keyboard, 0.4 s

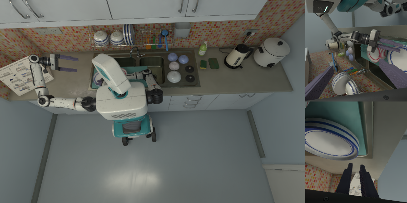R -568 1262 741, -79 57 20, -25 0 -97, 20. L -629 952 721, 84 50 18, -49 86 -11, 128. Base. Camera 1350, -2 92 39, 100 2 0

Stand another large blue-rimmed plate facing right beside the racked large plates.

R> a10 f21 w3
